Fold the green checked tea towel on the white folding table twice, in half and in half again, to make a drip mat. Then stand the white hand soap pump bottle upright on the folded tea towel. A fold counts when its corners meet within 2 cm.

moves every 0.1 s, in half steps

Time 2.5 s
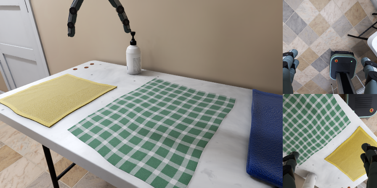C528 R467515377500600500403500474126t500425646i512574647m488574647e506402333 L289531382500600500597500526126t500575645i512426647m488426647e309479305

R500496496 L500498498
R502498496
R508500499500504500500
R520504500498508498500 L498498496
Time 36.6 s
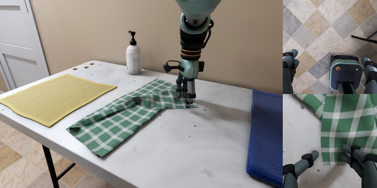C528 R532575386500600501492499600046t500468646i512531647m488531647e507483317 L289577382500600500597500526126t500575645i512426647m488426647e309525305

R500520498
R500518498498500498500
R498512498t500502500i500498500m500498500
R498510498t500506499i500496499m500496499
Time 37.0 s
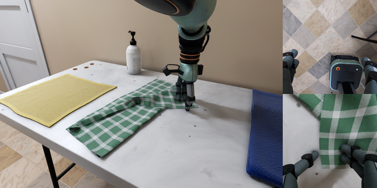C528 R532578386501600501492499600046t500468646i512530646m488530646e504488318 L289577382500600500597500526126t500575645i512426647m488426647e309525305

R498510500t500509498i500494499m500494499
R498510500500500502500t500511498i500492499m500492499
R498508500t500507499i500495500m500495500
R498508498t500508498i500493499m500493499 L500498498
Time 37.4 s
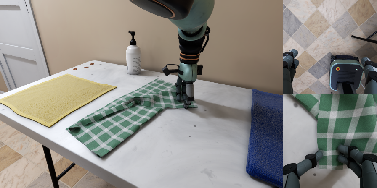C528 R532578388500600501492499600029t500477644i512524645m488524645e503490319 L289578382500600500597500526126t500575645i512426647m488426647e309525305

R498508498500500500500t500507498i500494499m500494499
R498506498t500507499i500494500m500494500
R500506498i500495500m500496500
R500504498502502500500t500504500i500496500m500496500
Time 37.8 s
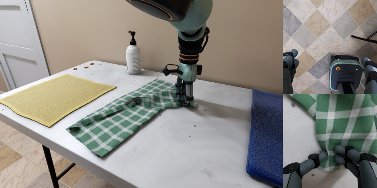C528 R532578388500600502492498600015t500485642i512517644m488517644e503490319 L289577382500600500597500526126t500575645i512426647m488426647e309525305

R498504498t500504500i500496500m500496500
R498504500
R498504502t500503500i500497500m500497500
R498504502t500503500i500497500m500497500
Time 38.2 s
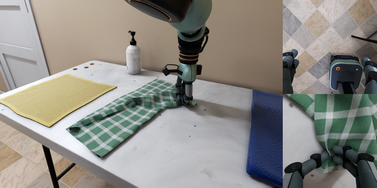C528 R532579389500600502492498600007t500489642i512513643m488513643e503491319 L289577382500600500597500526126t500575645i512426647m488426647e309525305

R498504502502500502500
Rt500502500i500498501m500498501
R498504500t500502500i500498501m500498501
R498504502502500500500t500502500
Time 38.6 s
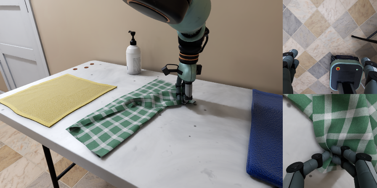C528 R532579390500600504492496600001t500491642i512509643m488509643e502491320 L289577382500600500597500526126t500575645i512426647m488426647e309525305

R498504502t500503500i500498500m500498500
hold
R498504502i500499501m500499501
R498504502502500500500t500502500
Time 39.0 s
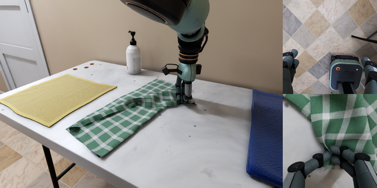C528 R531579391500600504492496600000t500493642i512507643m488507643e502492320 L289577382500600500597500526126t500575645i512426647m488426647e309525305

R498504502t500503500i500498501m500498501
R498504502i500498500
R498504502t500504499m500498500
Rt500505499i500498500
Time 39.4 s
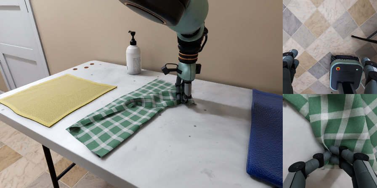C528 R531578392500600505492495600000t500493642i512506644m488506644e501492321 L289577382500600500597500526126t500575645i512426647m488426647e309525305

Rm500498500
Ri500497499
Rm500497499
Rt500505498i500496499m500496499
hold
R498498500
R495484507498498502500
R492466515498494502500t500506498
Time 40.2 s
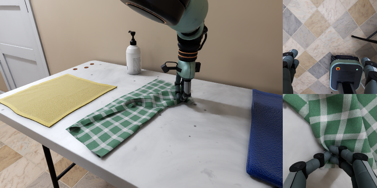C528 R531577393499600504491496599000t500493643i512506645m488506645e501492321 L289577382500600500597500526126t500575645i512426647m488426647e309525305

R487452526498488502500
R480448534500482502500 L498498496
R477446543502478504500i500495498m500495498
R477446549504474504500
